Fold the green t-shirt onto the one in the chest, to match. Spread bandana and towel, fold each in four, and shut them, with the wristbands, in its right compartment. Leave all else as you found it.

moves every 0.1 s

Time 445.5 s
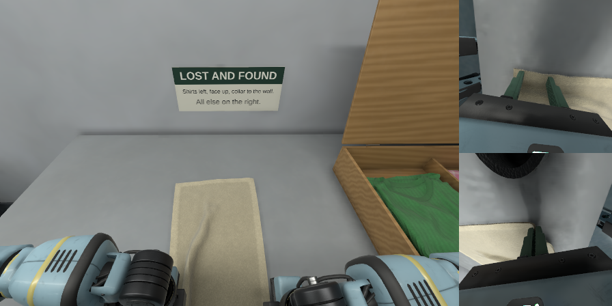C540 R523647283479595523500524403003e610585277 L466650282500600500499500600046e389585279 E500540

L488501501
L487501501
L487501501e490492496
L488501501
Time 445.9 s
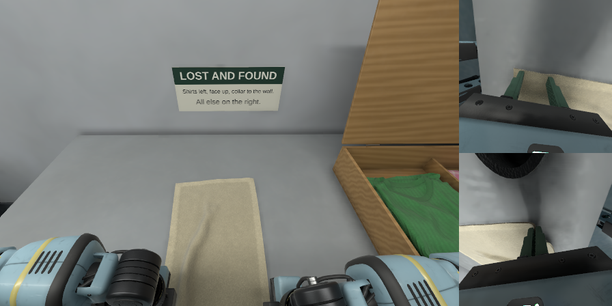C540 R523647283479595523500524403003e610585277 L461650282500600500499500600046e385583276 E500540

L488501501
R500500500 L487501501
L487501501
L488501501
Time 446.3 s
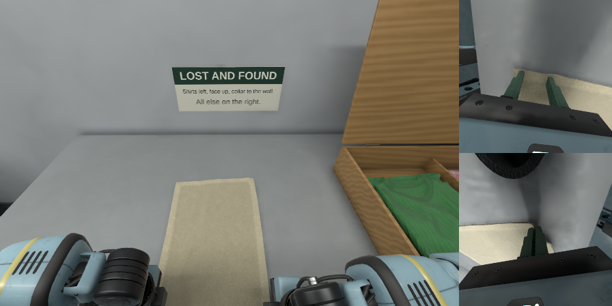C540 R523647283479595523500524403003e610585277 L457649283500600500500500600046e380580274 E500540

L493501500
hold
hold
R500501500499501499517 L499497500
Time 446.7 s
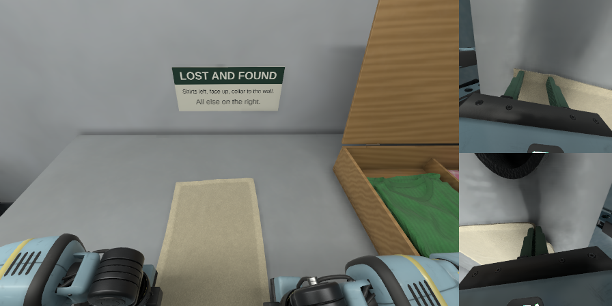C540 R523647283479595523500524403004e610585277 L454649283500600500500500600046e379579272 E500540

R500502499498501498500 L499493500
R500502498498500497500 L500489499
R500501497497500497504 L501486498500500500503
R500500492495501496500 L501485497
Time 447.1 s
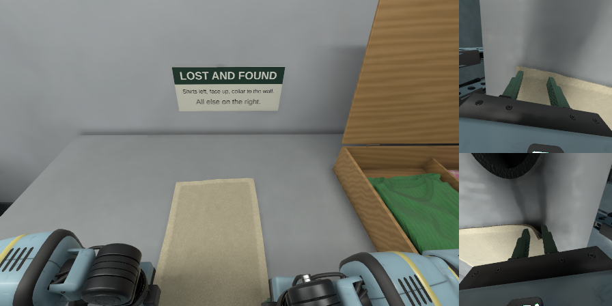C540 R523647282484597519500519402024e608585278 L454644282500600500500500600049e378578273 E500540

R500500488493501495500 L502485497501500500500
R500500485491500494500e489498509 L502486497
R500498486491500494524 L502487497501500500500
R500492494494501495500 L502490497501500500500
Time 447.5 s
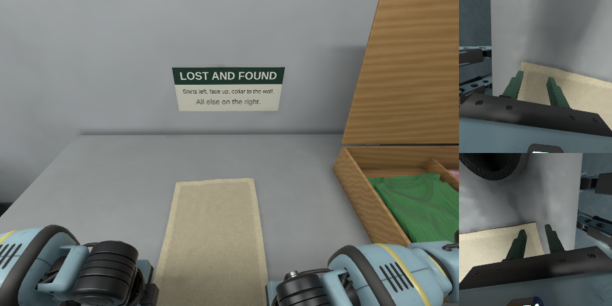C540 R523647277491599508500508400038e603585282 L455639281500600502499498600049e378576274 E500540

R499486502497501496500 L503493497
R498482505498500496500 L502494498
R498482506499500496500 L502495499501500500500
R498482506499500496500 L502495499
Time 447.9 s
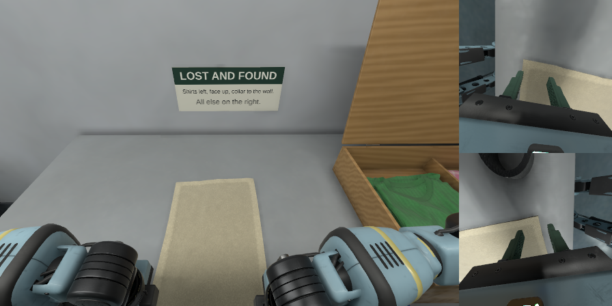C540 R522640278497600505500505400048e599581286 L456636280500600503500497600049e379575275 E500540

R499484505498500496500 L502495498
R499490503 L501496499
hold
hold
hold
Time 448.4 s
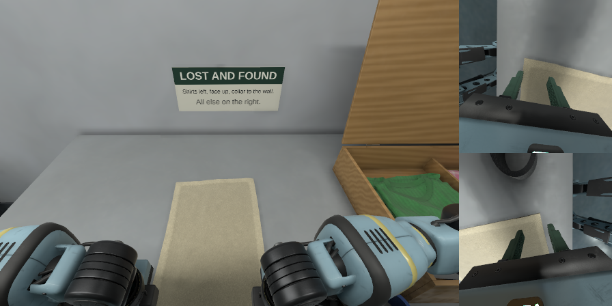C540 R521635280500600503500503400048e597579289 L456634280500600503500497600049e379575275 E500540

R499509499501500500500 L501509497501500500500
R498517499502500500500 L502517493502500500500
R498521499502500500500 L502520492502500500500
R498520499502500501500 L501520493502500500500
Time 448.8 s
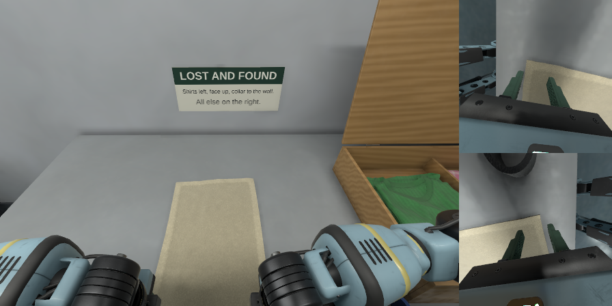C540 R521641279500600505500505400048e596582287 L457640278500600505500495600049e380579274 E500540

R498520498502500501500 L501520493502501500500
R498519499502500500500 L501519493502501500500
R499514499 L501513496
R500507500501500500500 L500507498
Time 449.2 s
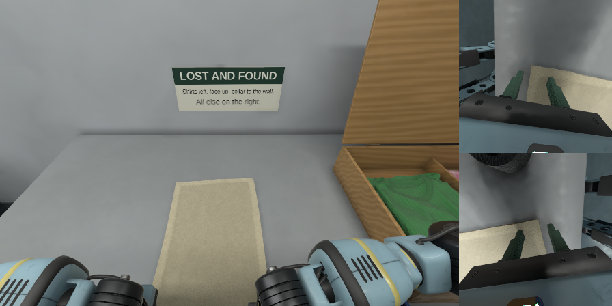C540 R520649279500600507500507400048e596586286 L458648275500600508501492600049e381583272 E500540

R500504500 L500504500
R500505500 L500505500
R500505500 L500505500
R500504500500500500493 L500504500500500500492e501499502
